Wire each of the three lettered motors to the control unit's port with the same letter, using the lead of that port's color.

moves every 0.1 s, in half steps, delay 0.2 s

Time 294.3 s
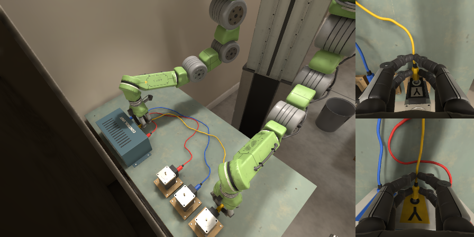C550 R439690402500600500572500430000t519497647i518513648m482514645r482489645e509636435 L527690300500600501557500418000t519503647i518491647m482490645r482514645e583634354

R486498486 L486498486
R484496484t499535473 L484496484
R480496483 L480496483498500502500
R475498479 L477498479
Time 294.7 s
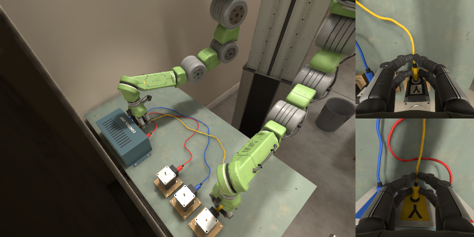C550 R438689401501600500572500430000t519497647i518513648m482514645r482489645e506635434 L526690299500600501557501418000t519503647i518491647m482490645r482514645e581632352

R477498481 L479500481
R477498481498500504500 L477500481t499466473
L477500481
hold
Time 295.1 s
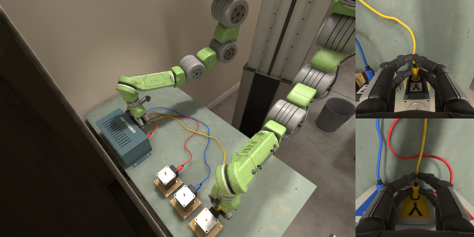C550 R437689401501600501572500430000t519497647i518513648m482514645r482489645e504634433 L525689299500600501558501418000t519501646i518491647m482490645r482514645e579631350

hold
R488498488 L488500488
R496498496 L496500494
R500498500 L502500500
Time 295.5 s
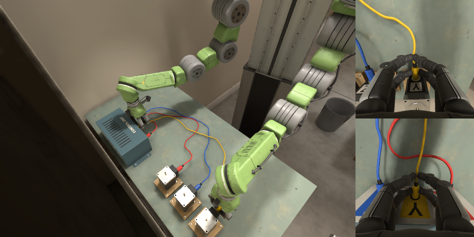C550 R437689401501600500572500430000t519497647i518513648m482514645r482489645e504635433 L525689299500600501558501418000t519501646i518491647m482490645r482514645e578630350

R506498504 L506500504
R506498504 L506500504
hold
hold
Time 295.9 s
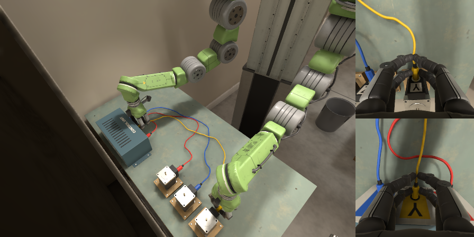C550 R438689401500600500572500430000t519497647i518513648m482514645r482489645e507636434 L525689299500600501557501418000t519501646i518491647m482490645r482514645e581633352

hold
hold
R504496504t499530477i500453463m500458471r500540471 Lt499471478i500544465m500541470r500459472
Rt499507492i500476485m500480489r500518490 L506496504t499494493i500520486m500518489r500480490
